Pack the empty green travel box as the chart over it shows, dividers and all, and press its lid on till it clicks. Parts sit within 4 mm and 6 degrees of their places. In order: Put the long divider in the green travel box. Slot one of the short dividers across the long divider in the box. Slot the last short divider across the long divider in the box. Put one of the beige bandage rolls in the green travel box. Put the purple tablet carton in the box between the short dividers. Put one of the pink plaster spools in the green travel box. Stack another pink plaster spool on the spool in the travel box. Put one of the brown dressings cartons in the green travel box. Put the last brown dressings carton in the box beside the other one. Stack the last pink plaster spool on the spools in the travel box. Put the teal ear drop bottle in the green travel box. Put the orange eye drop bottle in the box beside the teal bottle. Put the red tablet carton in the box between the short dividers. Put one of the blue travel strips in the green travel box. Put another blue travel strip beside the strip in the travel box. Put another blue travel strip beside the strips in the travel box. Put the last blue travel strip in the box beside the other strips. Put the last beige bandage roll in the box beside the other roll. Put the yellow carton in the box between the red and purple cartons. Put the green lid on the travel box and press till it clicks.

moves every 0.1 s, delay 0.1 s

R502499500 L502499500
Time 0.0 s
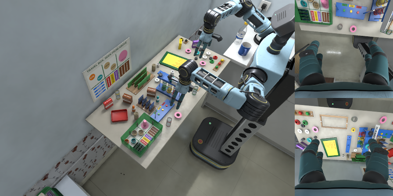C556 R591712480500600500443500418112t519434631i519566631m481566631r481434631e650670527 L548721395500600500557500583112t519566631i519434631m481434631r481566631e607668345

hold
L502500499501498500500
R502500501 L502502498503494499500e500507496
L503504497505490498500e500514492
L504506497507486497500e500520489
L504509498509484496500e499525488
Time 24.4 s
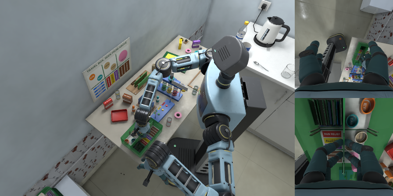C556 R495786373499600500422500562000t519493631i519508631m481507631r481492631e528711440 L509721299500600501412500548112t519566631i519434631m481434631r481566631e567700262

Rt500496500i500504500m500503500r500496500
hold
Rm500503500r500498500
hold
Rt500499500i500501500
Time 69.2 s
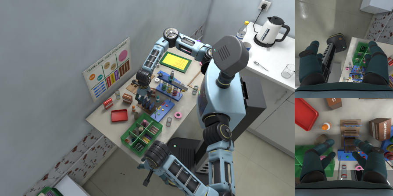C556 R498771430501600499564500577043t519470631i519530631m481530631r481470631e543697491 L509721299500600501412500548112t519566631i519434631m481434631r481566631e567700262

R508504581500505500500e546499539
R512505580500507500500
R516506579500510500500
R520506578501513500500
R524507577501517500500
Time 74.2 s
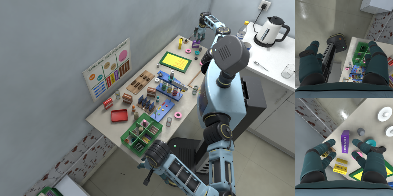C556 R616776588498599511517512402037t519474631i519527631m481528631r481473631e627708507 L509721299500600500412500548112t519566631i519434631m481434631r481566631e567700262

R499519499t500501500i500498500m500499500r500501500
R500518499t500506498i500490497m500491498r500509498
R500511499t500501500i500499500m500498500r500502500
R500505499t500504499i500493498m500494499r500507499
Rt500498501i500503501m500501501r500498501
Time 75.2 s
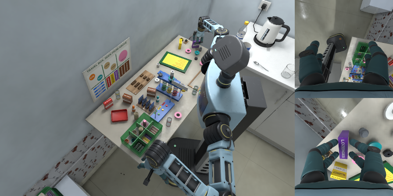C556 R615784587498599512517513402023t519480631i519520631m481520631r481480631e626710507 L509721299500600500412500548112t519566631i519434631m481434631r481566631e567700262

Rt500504500i500496500m500496500r500504500
Rt500501500i500499500m500499500r500501500
Rt500503499i500494498m500494498r500506498
Rt500505498i500492497m500492497r500508497
hold
hold
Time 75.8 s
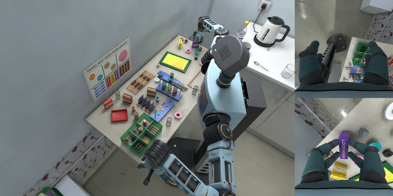C556 R615784587498599512517512402018t519483631i519517631m481517631r481483630e626710507 L509721299500600500412500548112t519566631i519434631m481434631r481566631e567700262

Rr500506498
R500493499
R500481499
R498464496500497500500
R492447491500492500500e519486491
R482441480500483500500
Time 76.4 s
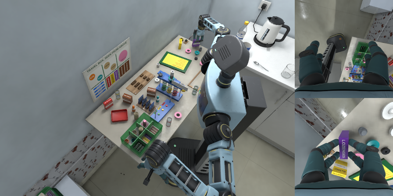C556 R614779587498599512517512402018t519483631i519517631m481517631r481483630e628708507 L509721299500600500412500548112t519566631i519434631m481434631r481566631e567700262

R469446467500471500500
R458459456500461500500
R450472449500455500500
R447484446499453500500e514499489
R445493445499451501500e508502494
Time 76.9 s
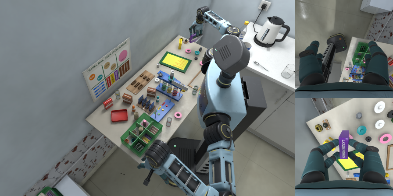C556 R600758574494599511557513419018t519483631i519517631m481517631r481483630e639702500 L509721299500600500412500548112t519566631i519434631m481434631r481566631e567700262

R446497445498451501500e502504498 Le500500500
R446498444498451501500e499502501
R447497443499451501500e494501505 Le502498500
R448496441499451501500e491501507
R449493439499451501500e485501511
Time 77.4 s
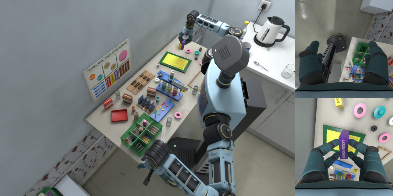C556 R576756550489599504597512478018t519483631i519517631m481517631r481483630e640703499 L509721299500600500412500548112t519566631i519434631m481434631r481566631e567700262

R450491438499451500500e481499514
R451489437499451500500e477499516
R452486436499452501500e471499518
R454484435498452501500e465500519
R456482434498453500500
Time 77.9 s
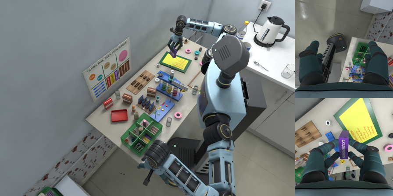C556 R553752524490599495586511549018t519483631i519517631m481517631r481483630e632702505 L509721299500600500412500548112t519566631i519434631m481434631r481566631e567700262

R458480434499454500500
R459479433499455500500
R461479432499455501500
R464481431499454501500
R467483428499453501500
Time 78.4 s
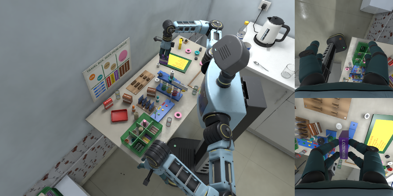C556 R533744496496599489535511593018t519483631i519517631m481517631r481483630e610700514 L509721299500600500412500548112t519566631i519434631m481434631r481566631e567699262

R470486427499452500500
R473490425499451500500
R476494424499451500500e426489483
R479497424499451500500e427489475
R482500424499451500500
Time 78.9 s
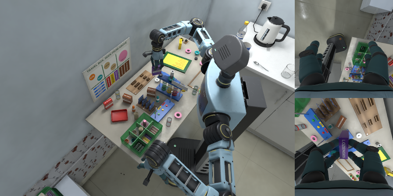C556 R519738465505599489464512593018t519483631i519517631m481517631r481483630e578696513 L509721299500600500412500548112t519566631i519434631m481434631r481566631e567700262

R485503424499451500500
R488506423499451500500
R491509423499451500500
R493511423499451500500
R495514423498451500500
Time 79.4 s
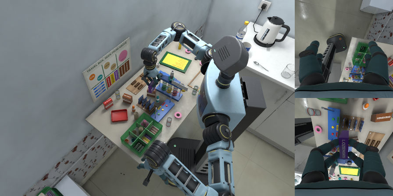C556 R511740432512599496411513544018t519483631i519517631m481517631r481483630e548694496 L509721299500600500412500548112t519566631i519434631m481434631r481566631e567700262

R496515422498451501500e459502431
R497518422499451501500
R498519423499451501500
R498522424499452501500
R498525426499453500500
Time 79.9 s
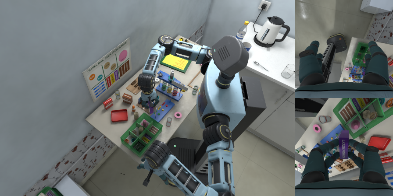C556 R507747398513599505405513472018t519483631i519517631m481517631r481483630e529696466 L509721299500600500412500548112t519566631i519434631m481434631r481566631e567700262

R498527435499458501500
R499528451499468501500
R500525470499480501500
R501519486499490501500
R501512496
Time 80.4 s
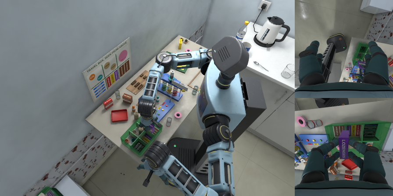C556 R505759372509599511434514426018t519483631i519517631m481517631r481483630e527701439 L509721298500600501412500548112t519566631i519434631m481434631r481566631e567700262

R501506500
hold
hold
hold
hold
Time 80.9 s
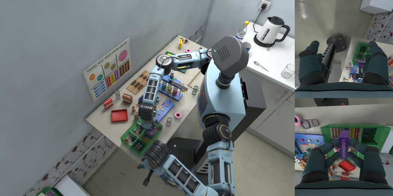C556 R505762371508599510437513424018t519483631i519517631m481517631r481483630e527702437 L509721299500600501412500548112t519566631i519434631m481434631r481566631e567700262

hold
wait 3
R502500503
hold
hold
hold
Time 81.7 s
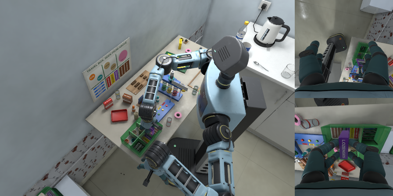C556 R506762371508599510437513424018t519483631i519517631m481517631r481483630e527702438 L509721299500600501412500548112t519566631i519434631m481434631r481566631e567700262

hold
R502505502498500502500
R503511502496499503500
R503517502
R503520501
R502521501
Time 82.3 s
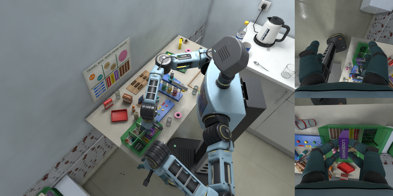C556 R506766371505600507437509423018t519483631i519517631m481517631r481483630e527704440 L509721299500600501412500548112t519566631i519434631m481434631r481566631e567700262

R501522500
R501525500
R501528501
R502528502
R503524503
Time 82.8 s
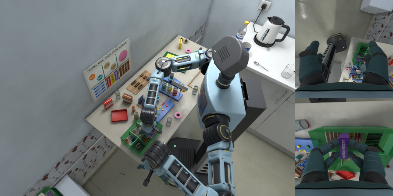C556 R506778371505600507437509423018t519483631i519517631m481517631r481483630e527709439 L509721299500600501412500548112t519566631i519434631m481434631r481566631e567700262

R503516503
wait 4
Rt500502499i500496499m500496499r500503499
Rt500499500i500499500m500499500r500499500
Rt500498500i500502500m500502500r500498500
Rt500497500i500504500m500504500r500497500
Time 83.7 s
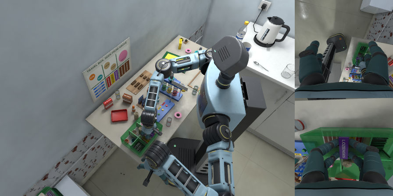C556 R506783372505600507437509423020t519482631i519518631m481518631r481482631e528712439 L509721299500600501412500548112t519566631i519434631m481434631r481566631e567700262

Ri500503500m500503500
Rt500498500
R501495500i500501500m500501500r500498500
R501486501t500499500i500501500m500501500
R501478501t500499500
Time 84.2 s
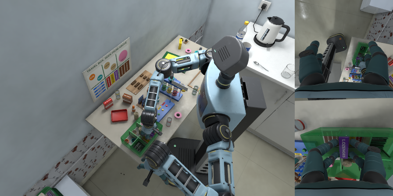C556 R506782372505600507437509423026t519479631i519521631m481521631r481479631e528712439 L509721299500600501412500548112t519566631i519434631m481434631r481566631e567700262

R501474501
R501479501
R501488501
hold
hold
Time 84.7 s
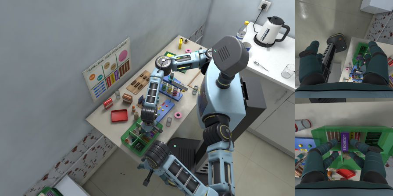C556 R506774372505600507437509423027t519478631i519522631m481522631r481478631e527708440 L509721299500600501412500548112t519566631i519434631m481434631r481566631e567700262

hold
R502489507500502500500t500487500i500513500m500513500r500487500
R502478516500505500500t500484500i500516500m500516500r500484500
R501467535500510500500t500487500
R500464552500515500500r500493500
R500465567500519500500
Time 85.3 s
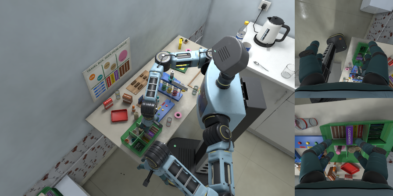C556 R507766379505600507432508428056t519463631i519536631m481536631r481464631e527705446 L509721298500600501412500548112t519566631i519434631m481434631r481566631e567700262

R501468574500522500500
R502472578500523500500
R502475578500524500500
R504479579500525500500
R507483580501527500500
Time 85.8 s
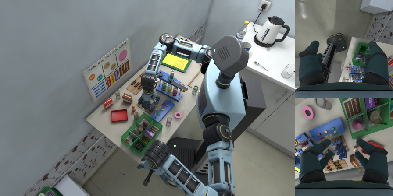C556 R507754411506600503411507454059t519462631i519537631m481537631r481463631e533698476 L509721299500600501412500548112t519566631i519434631m481434631r481566631e567700262

R510487580501528499500
R513491581501529499500
R517496581500531500500e560499551
R520500580500532500500
R523504579500533500500
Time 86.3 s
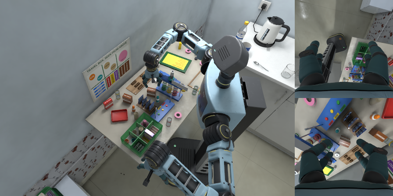C556 R513749445506600500400506496059t519462631i519537631m481537631r481463631e555697503 L509721299500600501412500548112t519566631i519434631m481434631r481566631e567700262

R526508578501534500500
R529511576501535500500
R532514574501536500500
R535515573501537500500
R537517572502539500500
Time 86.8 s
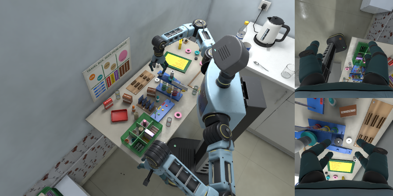C556 R525753478504600496412506546059t519462631i519537631m481537631r481463631e588700515 L509721299500600501412500548112t519566631i519434631m481434631r481566631e567700262

R540517570502541500500
R542518569502542499500e560503490 Le499499500
R543518567501542499500e555503487
R544519566501543500500e549503484
R546520565502544500500e543501483
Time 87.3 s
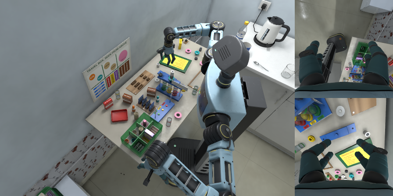C556 R543761508502600495455505589059t519462631i519537631m481537631r481463631e616701512 L509721299500600501412500548112t519566631i519434631m481434631r481566631e567700262

R548520564502544500500e537500483
R550521563502545499500e529500485
R551521562502545499500e523500487
R551521562502546499500e516502490
R551521562502546499500e511502493
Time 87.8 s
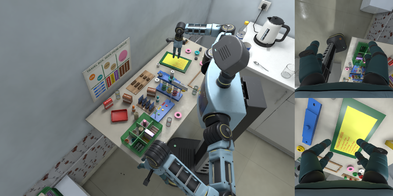C556 R564770535499600496521504598059t519462631i519537631m481537631r481463631e632701505 L509721299500600501412500548112t519566631i519434631m481434631r481566631e567700262

R551522561502546499500e503503498
R551523561502545498500e498504501
R550524560502545498500e491507505
R548525557502543498500
R540523547503536498500
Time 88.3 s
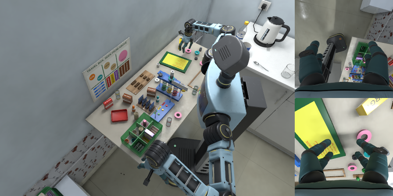C556 R587780561499600497578503562059t519462631i519538631m481537631r481463631e633703504 L509721299500600501412500548112t519566631i519434631m481434631r481566631e567700262

R530521535503526498500
R518516521502515499500
R509512509
R503507502
R501504500
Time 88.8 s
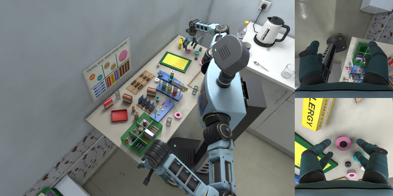C556 R597788573499600499593501535059t519462631i519538631m481537631r481463631e626706508 L509721299500600500412500548112t519566631i519434631m481434631r481566631e567700262

hold
hold
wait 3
R501499498
R500499497
hold
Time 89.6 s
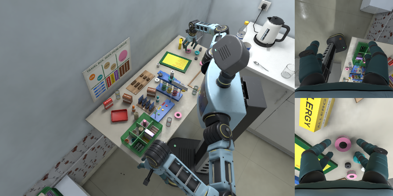C556 R597789573500600499593501536059t519462631i519538631m481537631r481463631e626706508 L509721299500600500412500548112t519566631i519434631m481434631r481566631e567700262

hold
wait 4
R501500498501501500500t500505500i500495500m500495500r500505500
R501502497
R501509497t500505500i500495500m500495500r500505500
R501516498t500501500i500499500m500499500r500501500
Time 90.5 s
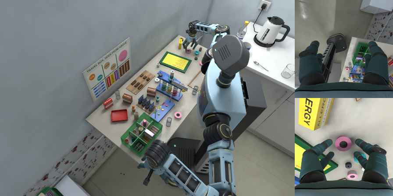C556 R597789572500600500594500535051t519467631i519534631m481534631r481466631e627706507 L509721299500600500412500548112t519566631i519434631m481434631r481566631e567700262

R501520499t500507499i500489498m500489498r500511498
R501518499t500502500i500497500m500497500r500503500
R500511499t500508499i500488498m500488498r500511498
Rt500499501i500502501m500502501r500498501
hold
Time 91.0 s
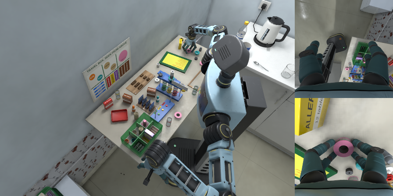C556 R597796572500600500594500535036t519473630i519525630m481525630r481475630e624707509 L509721299500600500412500548112t519566631i519434631m481434631r481566631e567700262

Ri500506501r500494501
Ri500503500r500497500
R501500500t500507500i500494500m500494500r500506500
Rt500513500i500488500m500488500r500512500e501503499
Ri500488500r500512500
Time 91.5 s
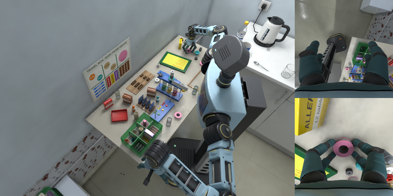C556 R597796572500600500594500535037t519474631i519527631m481526631r481473631e624707509 L509721299500600500412500548112t519566631i519434631m481434631r481566631e567700262

Rt500503500i500499500m500495500r500501500
Rt500503498i500495498m500496498r500503498
Rt500506497i500489496m500491497r500509497
Rt500510496i500484495m500487495r500515495
Rr500513496
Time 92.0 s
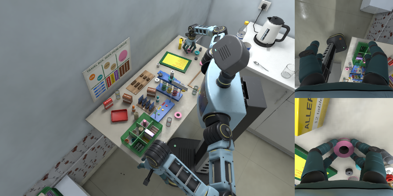C556 R597797572500600500594500535027t519480631i519523631m481521631r481478631e624708508 L509721299500600500412500548112t519566631i519434631m481434631r481566631e567700262

hold
Ri500487496r500511497
R500497499t499508498
R500488499
R499477497
R495468491
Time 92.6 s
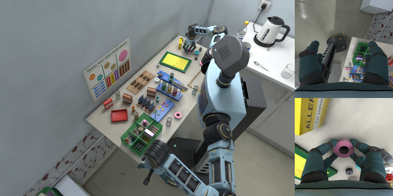C556 R597795572500600500594500535026t519480631i519522631m481520631r481479630e625708508 L509721299500600500412500548112t519566631i519434631m481434631r481566631e567700262

R488463482500499499500
R476463468500497499500e522489488
R465464456501496498500e520489489
R458469447501496498500e516490491
R455472443500496498500e509492495
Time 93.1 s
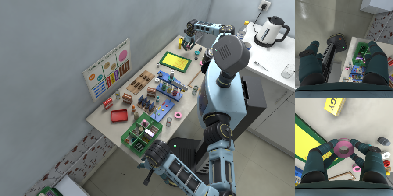C556 R589781562501600501593499537026t519480631i519522631m481520631r481479630e633702504 L509721299500600500412500548112t519566631i519434631m481434631r481566631e567699262

R454476441499496499500e501496500
R453478441499495499500e495498504
R453480441500495499500
R453481440500495499500
R454481439500496499500
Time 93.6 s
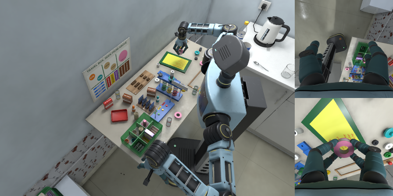C556 R568770538504600503590496543026t519480631i519522631m481520631r481479630e634700504 L509721299500600500412500548112t519566631i519434631m481434631r481566631e567699262

R454481438499496499500e470502516
R455482438499496499500e464504517
R456482438500495499500e457505517
R457482437500495499500
R458482437500496499500
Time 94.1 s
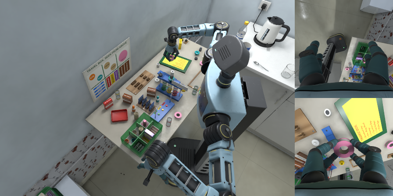C556 R547762512506600504587493549026t519480631i519522631m481520631r481479630e621700510 L509721299500600500412500548112t519566631i519434631m481434631r481566631e567699262

R459483436500497499500
R461483435500497499500
R462484433500496499500
R464485432500496499500
R466489431500496499500e426496485 Le499500500
